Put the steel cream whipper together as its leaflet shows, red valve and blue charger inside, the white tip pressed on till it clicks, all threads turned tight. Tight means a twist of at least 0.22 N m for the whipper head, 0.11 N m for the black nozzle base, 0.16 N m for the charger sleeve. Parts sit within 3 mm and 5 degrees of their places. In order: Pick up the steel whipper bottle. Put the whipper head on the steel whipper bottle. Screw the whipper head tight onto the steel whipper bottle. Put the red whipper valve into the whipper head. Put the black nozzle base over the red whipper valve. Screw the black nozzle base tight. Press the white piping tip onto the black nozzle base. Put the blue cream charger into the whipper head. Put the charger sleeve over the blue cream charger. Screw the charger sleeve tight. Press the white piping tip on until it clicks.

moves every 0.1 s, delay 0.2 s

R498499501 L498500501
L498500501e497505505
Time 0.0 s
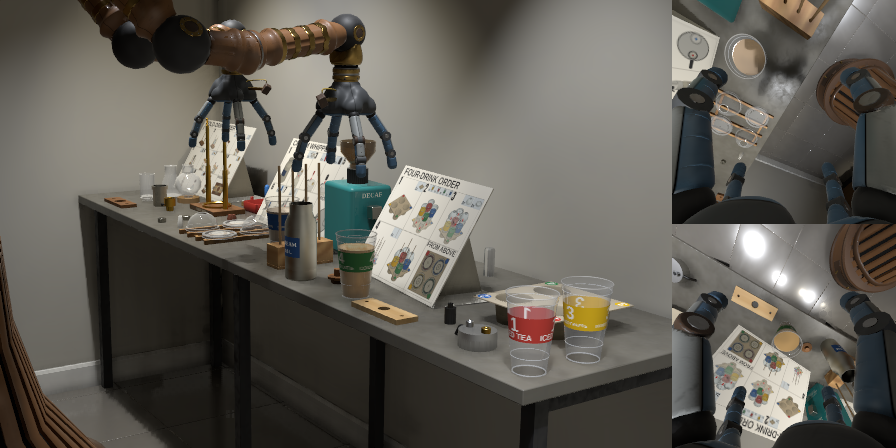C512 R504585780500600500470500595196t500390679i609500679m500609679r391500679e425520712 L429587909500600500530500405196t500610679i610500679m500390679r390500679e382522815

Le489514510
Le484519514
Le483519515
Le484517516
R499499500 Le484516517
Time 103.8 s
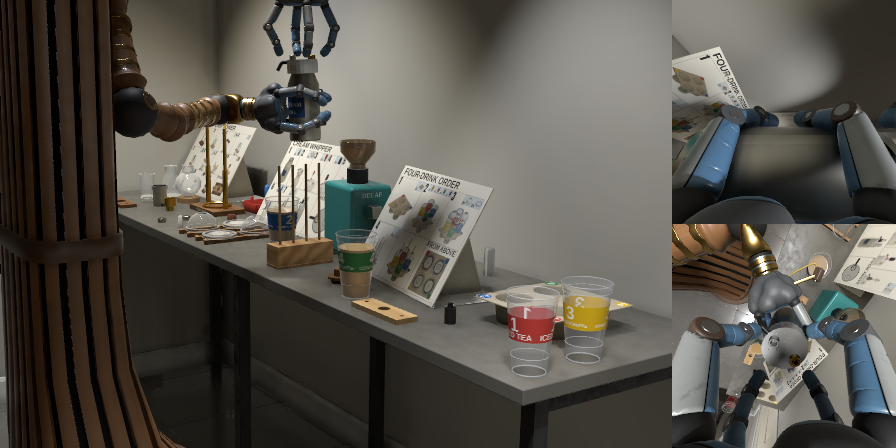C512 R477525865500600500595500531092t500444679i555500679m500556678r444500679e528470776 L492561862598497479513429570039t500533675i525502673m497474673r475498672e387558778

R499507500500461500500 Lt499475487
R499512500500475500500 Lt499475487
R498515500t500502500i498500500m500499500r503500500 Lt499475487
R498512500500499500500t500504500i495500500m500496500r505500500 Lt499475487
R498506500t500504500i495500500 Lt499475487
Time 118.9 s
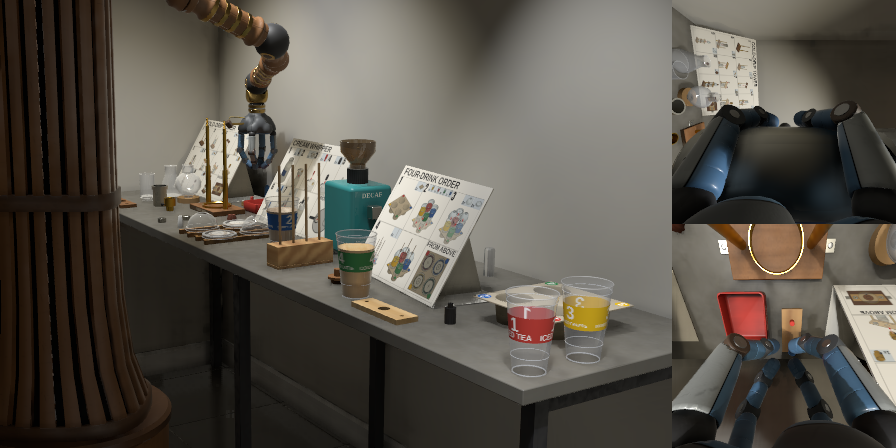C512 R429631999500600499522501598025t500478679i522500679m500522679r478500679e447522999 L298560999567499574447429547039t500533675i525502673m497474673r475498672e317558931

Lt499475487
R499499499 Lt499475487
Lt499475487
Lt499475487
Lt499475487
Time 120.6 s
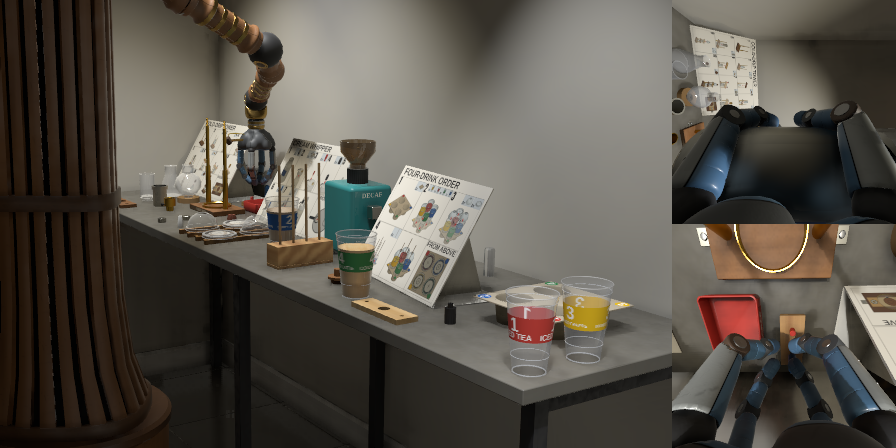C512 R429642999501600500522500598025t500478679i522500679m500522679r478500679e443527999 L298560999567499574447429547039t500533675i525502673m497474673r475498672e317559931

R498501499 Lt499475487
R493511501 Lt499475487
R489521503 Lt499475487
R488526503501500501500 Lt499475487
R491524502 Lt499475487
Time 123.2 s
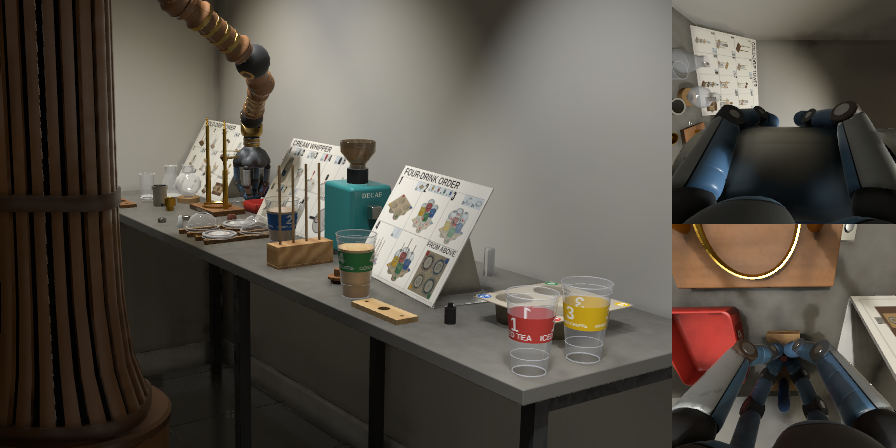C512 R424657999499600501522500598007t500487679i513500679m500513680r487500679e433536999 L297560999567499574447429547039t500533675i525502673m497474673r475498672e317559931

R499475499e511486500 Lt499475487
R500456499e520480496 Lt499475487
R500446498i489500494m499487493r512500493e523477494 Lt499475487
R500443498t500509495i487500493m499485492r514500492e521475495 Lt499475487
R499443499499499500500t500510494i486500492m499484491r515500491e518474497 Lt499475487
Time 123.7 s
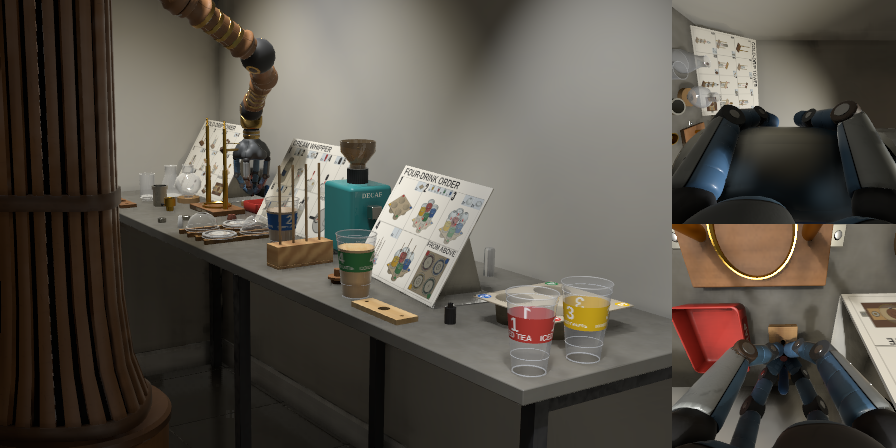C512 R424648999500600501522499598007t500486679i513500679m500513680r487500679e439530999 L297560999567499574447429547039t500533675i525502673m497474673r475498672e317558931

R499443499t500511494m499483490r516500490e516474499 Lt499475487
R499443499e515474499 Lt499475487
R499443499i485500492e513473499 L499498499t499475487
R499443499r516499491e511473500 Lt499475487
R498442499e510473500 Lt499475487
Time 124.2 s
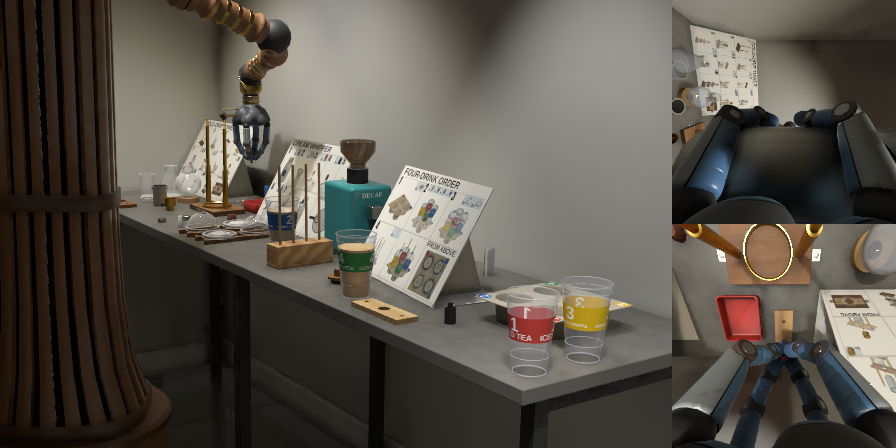C512 R424617999500600501521499598006t500487679i513500679m500513680r487500679e450516999 L297560999567499574447429547039t500533675i525502673m497474673r475498672e317559931

R495443497e509474500 Lt499475487
R490444496e507475501 Lt499475487
R484445494e505475503 Lt499475487
R478448492e504476503 Lt499475487
R471451490e502480504 Lt499475487
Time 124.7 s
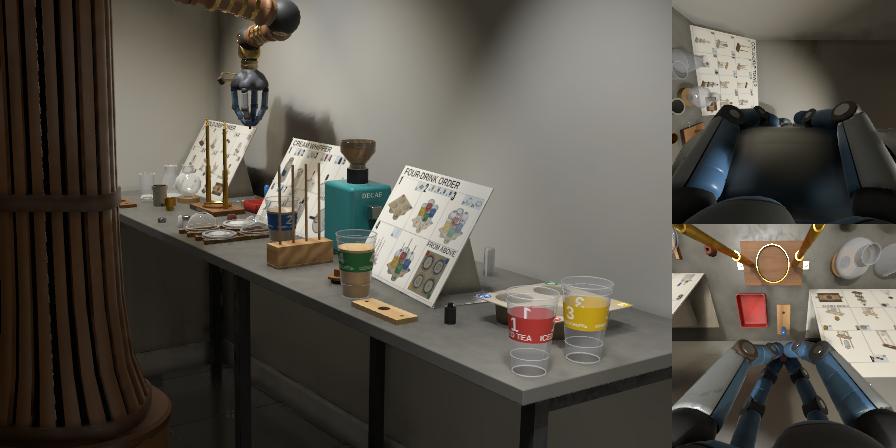C512 R422587999500600501521499598006t500487679i513500679m500512680r487500679e457501999 L298560999567499574447429547039t500533675i525502673m497474673r475498672e317559931

R466455488e499481508 Lt499475486
R461460486499500501500e498484508 Lt499475487
R457464485e496486510 Lt499475487
R455467485e493487514 Lt499475487
R454468484e492486515 Lt499475487
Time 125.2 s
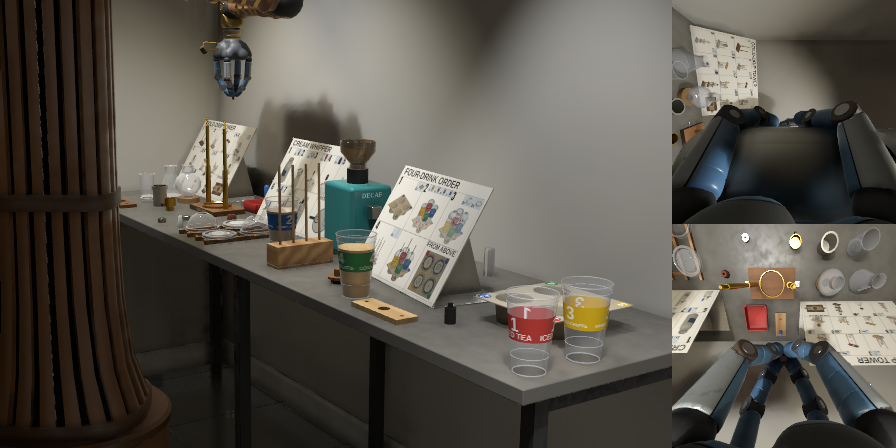C512 R407563999500600501521499598006t500487679i513500679m500512680r487500679e458489999 L297560999567499574447429547039t500532674i525502673m497474673r475498672e317559931

R454468484e490487517 Lt499475487
R454468484e489489517 Lt499475487
R455469484e487487519 Lt499475487
R454469484e485485521 Lt499475487
R454469483e483486522 L499499498499500501500t499475487
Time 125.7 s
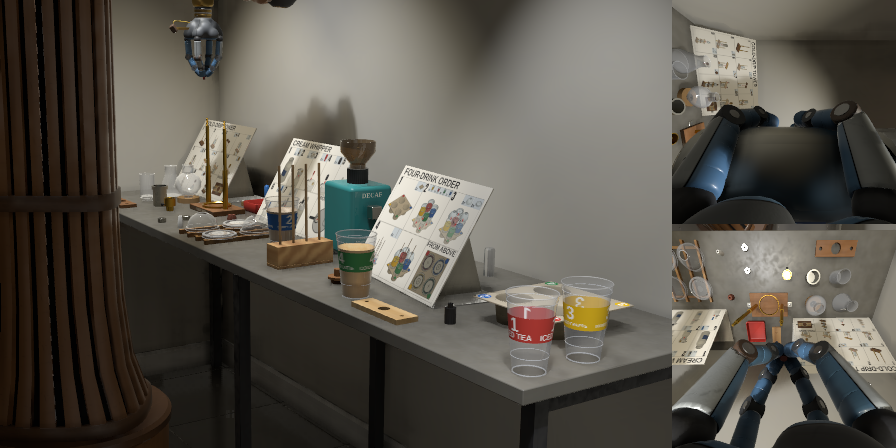C512 R383546999500600501521499598006t500487679i513500679m500512679r487500679e454482999 L297560999567499574447429547039t500533675i525502673m497474673r475498672e317558931

R454468484e483485522 Lt499475487
R454469484e480484522 Lt499475487e499500501
R455469483499500501500e479484522 Lt499475487
R455469483e477484522 Lt499475487
R455470484e475482522 Lt499475487
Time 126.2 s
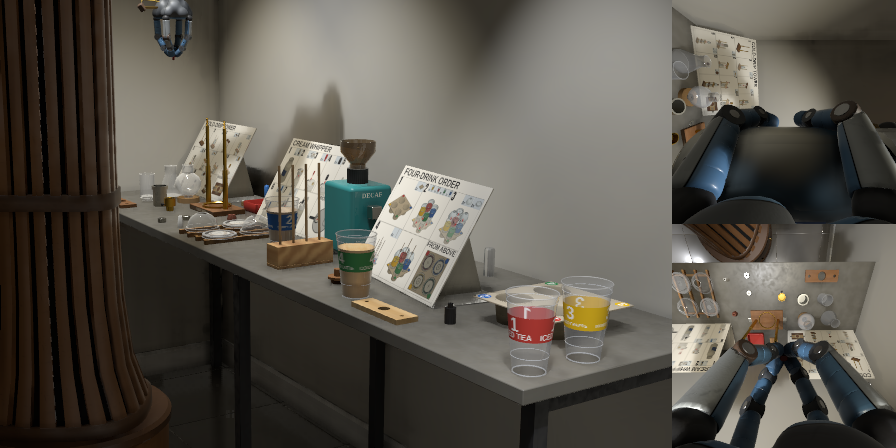C512 R359529999500600501522499598006t500487679i513500679m500512680r487500679e445472999 L298560999567499574447429547039t500533675i525502673m497474673r475498672e317558931

R454472484e471482523 Lt499475487
R453472484e469483523 L499498499t499475487
R451476483e466484523 Lt499475487
R450480483500500501500e463485522 Lt499475487
R450484484m498484490e462488521 Lt499475487
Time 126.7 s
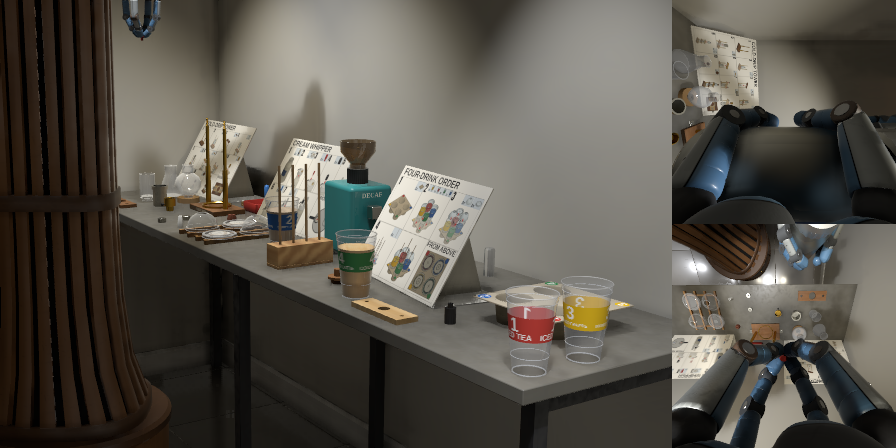C512 R332512999499600500522500598006t500487679i513500679m500512680r487500679e426459999 L298560999567499574447429547039t500533675i525502673m497474673r475498672e317558931

R450488484e460490520 Lt499475487
R450492484e459493519 Lt499475487
R452495484e461493516 Lt499475487
R460497487 Lt499475487
R470499490 Lt499475487
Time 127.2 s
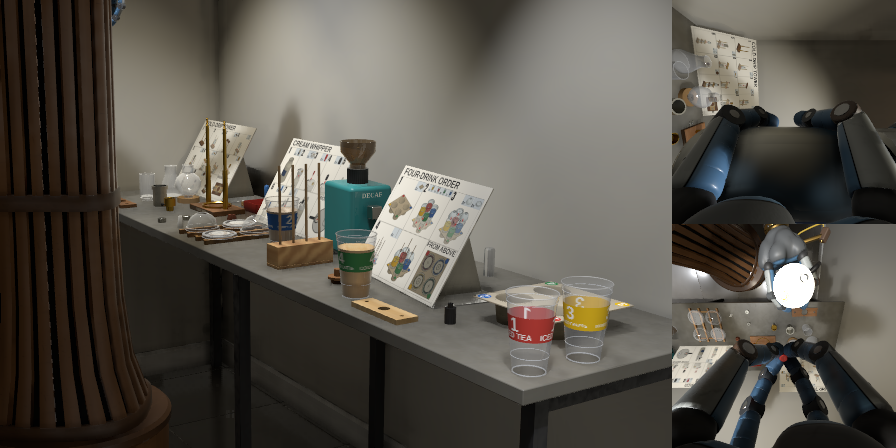C512 R307506999499600500522500598006t500487679i513500679m500512679r487500679e409454999 L297560999567499574447429547039t500533675i525502673m497474673r475498672e317558930

R484500494 Lt499475487
Lt499475487
Lt499475487
Lt499475487
R499499498 Lt499475487
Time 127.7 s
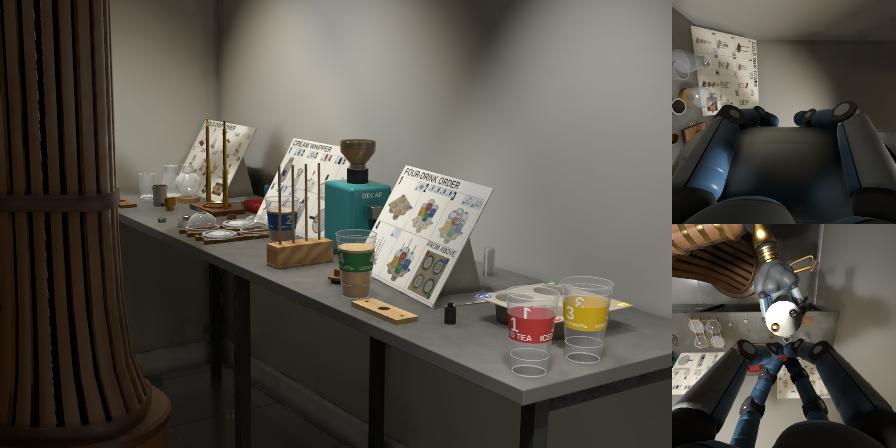C512 R294506999499600500522500598006t500487679i513500679m500512679r487500679e397452999 L297560999567499574447429547039t500533675i525502673m497474673r475498672e317558930

Lt499475487
Lt499475487
Lt499475487
Lt499475487
Lt499475487
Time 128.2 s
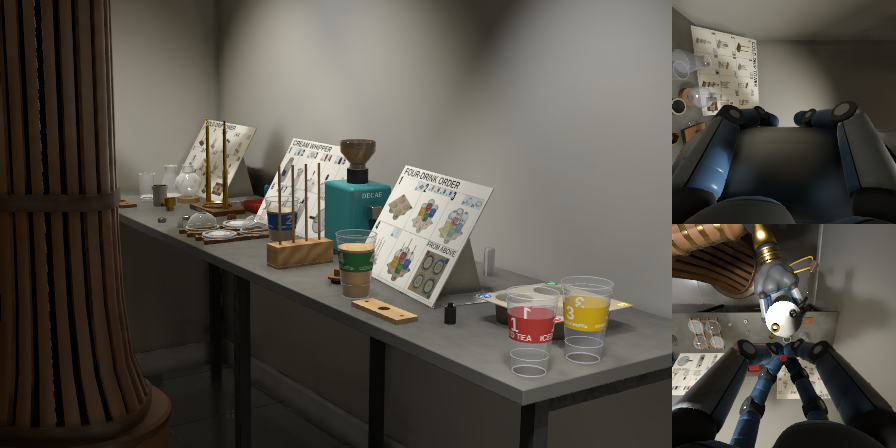C512 R294506999498600500522500598006t500487679i513500679m500512679r487500679e397452999 L297560999567499574447429547039t500533675i525502673m497474673r475498672e317558930

Rm499485491 Lt499475487
Lt499475487
Lt499475487
Lt499475487
R499500498 Lt499475487
Lt499475487
Lt499475487
R498499498 Lt499475487
R491504497 Lt499475487
R479513495 Lt499475487
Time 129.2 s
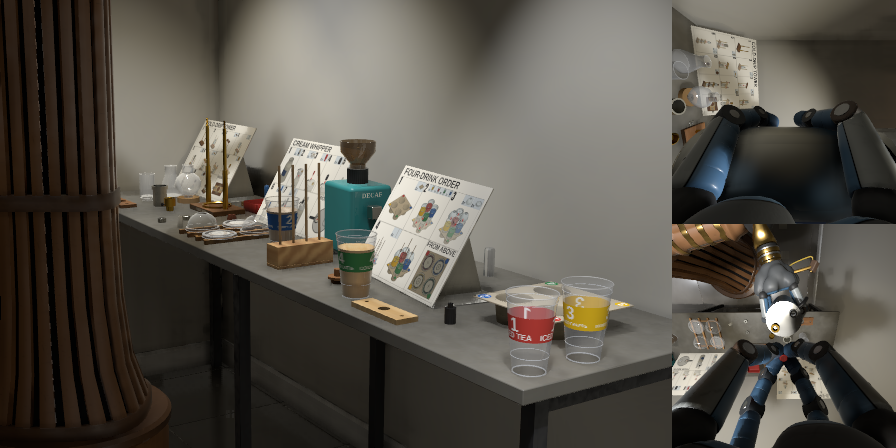C512 R294506999498600500522500598006t500487679i513500679m500513679r487500679e397452999 L298560999567499574447429547039t500533675i525502673m497474673r475498672e317558930

R472519494 Lt499475487
R473520495 Lt499475487
R480518495e485508505 Lt499475487
R490515497e495506502 Lt499475487
R498509498 Lt499475487
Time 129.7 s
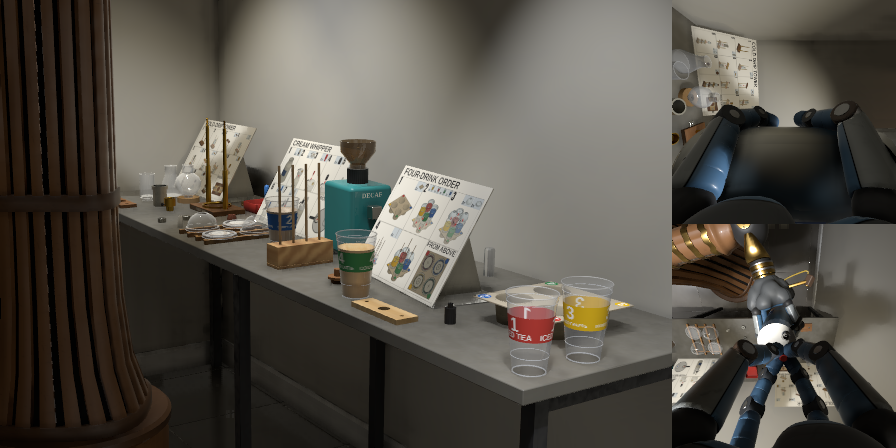C512 R283514999499600500521500598006t500487679i513500679m500513679r487500679e388456999 L297560999567499574447429547039t500533675i525502673m497474673r475498672e317558930

R501504498 Lt499475487
R500500498 Lt499475487
Lt499475487
Lt499475487
R498501498 Lt499475487
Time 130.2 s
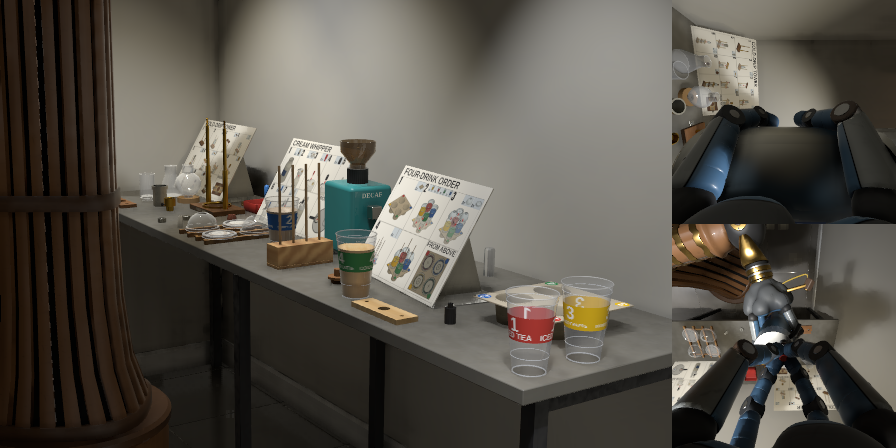C512 R282518999498600500522500598006t500487679i513500679m500513679r487500679e386457999 L298560999567499574448429547039t500533675i525502673m497474673r475498672e317559930

R499503498 Lt499475487
R500503498 Lt499475487
R500503499 Lt499475487
R499504499 Lt499475487
R499504498 Lt499475487
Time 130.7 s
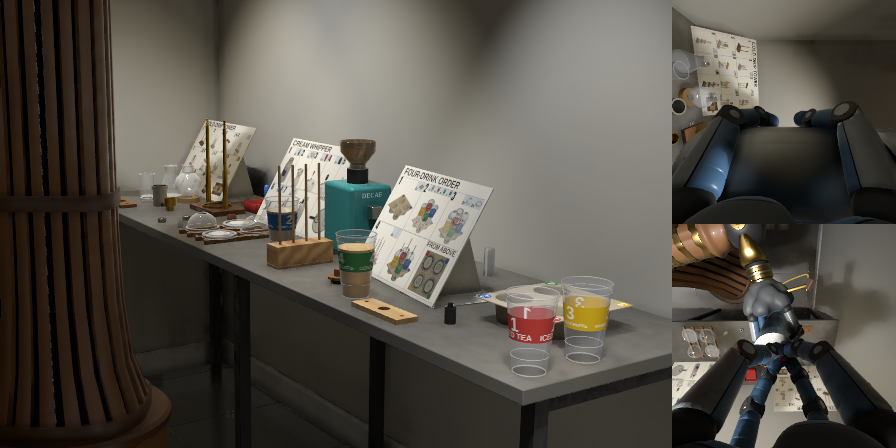C512 R282519999498600500522500598006t500487679i513500679m500513679r487500679e386458999 L297560999567499574447429547039t500533675i525502673m497474673r475498672e317559930

R499504498 Lt499475487
R499504498 Lt499475487
R499504498 Lt499475487
R499504498 Lt499475487
Lt499475487
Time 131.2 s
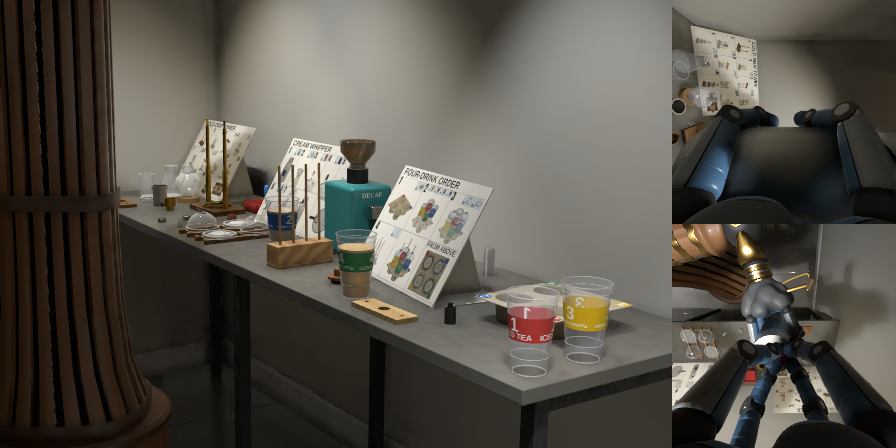C512 R282522999498600500522500598006t500487679i513500679m500513679r487500679e387460999 L297560999567499574447429547039t500533675i525502673m497474673r475498672e317559930

Lt499475487
Lt499475487
Lt499475487
Ri486499492m499486493r516500491 Lt499475487
Rt500505497i493500496m499493497r508500496 Lt499475487
Rt500499500i501500500m500500499r500499500 Lt499475487
Rm500501500r499500500 Lt499475487
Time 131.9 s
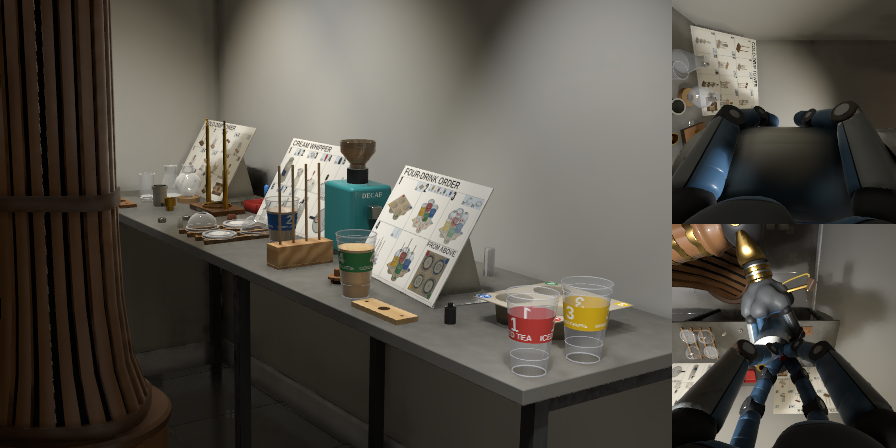C512 R282523999498600500522500598006t500487679i513500679m500513679r487500679e387460999 L297560999567499574447429547039t500533675i525502673m497474673r475498672e317559930

Rt500498500i501500500m500502500r498500500 Lt499475487
Rt500498500i502500500m500502500r498500500 Lt499475487
Rt500497499i503500499m500503499r497500499 Lt499475487
Rt500493499i508500499m500508499r492500499 Lt499475487
Rt500495500i507500500r493500500 Lt499475487
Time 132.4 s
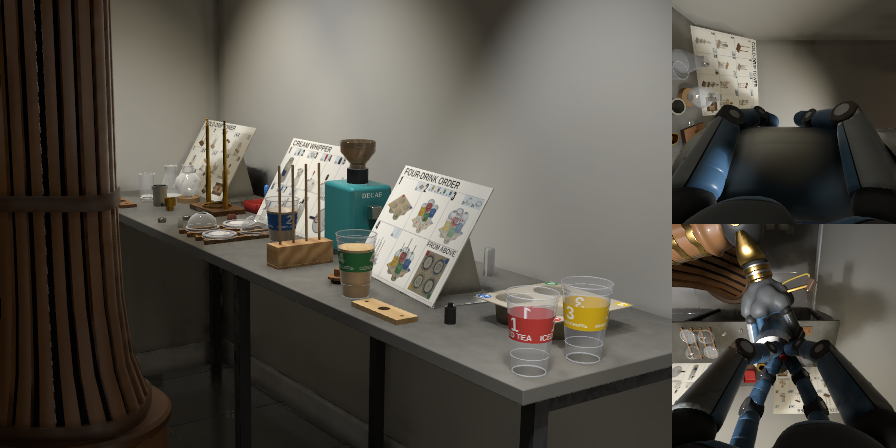C512 R282523999498600500522500598012t500484679i515500679m500515680r484500680e387460999 L297560999567499574447429547039t500533675i525502673m497474673r475498672e317559930

Rr495500500 Lt499475487
Rm500502500 Lt499475487
R499493498 Lt499475487
R499482498 Lt499475487
R499478498 Lt499475487
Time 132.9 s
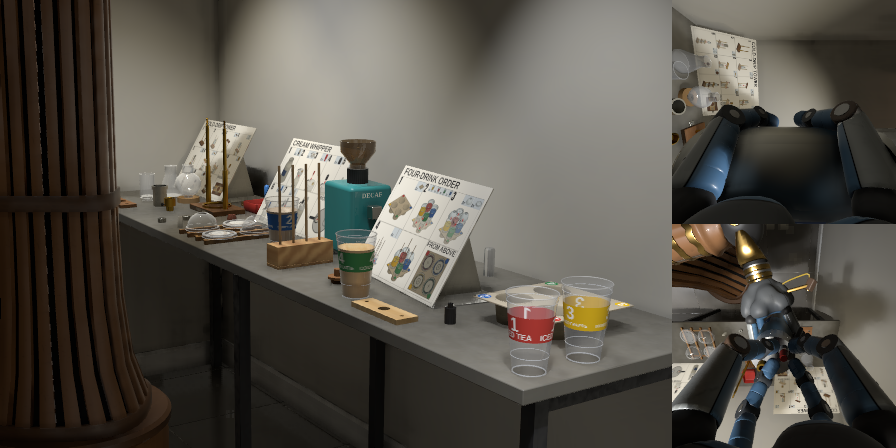C512 R282523999498600500522500598025t500478679i522500679m500522679r478500679e387460999 L297560999567499574447429547039t500533675i525502673m497474673r475498672e317559930

R499481498 Lt499475487
R499488499 Lt499475487
Lt499475487
Lt499475487
Lt499475487
